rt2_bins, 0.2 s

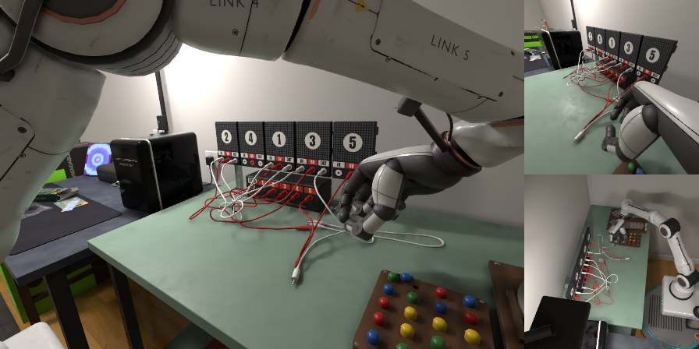R 547 -255 869, -29 44 -85, 82 57 1, 3, tips 24 49 154, 25 85 156, 9 62 105, -14 57 94, -30 55 85. Base. Camera 131 -386 1097, 77 58 -28, 59 -81 -6

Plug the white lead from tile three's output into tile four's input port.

0 127 132 129 125 128 139 245 129 127 128 128 129 128 128 128 128 128 128 128 128 128 128 128 128 128
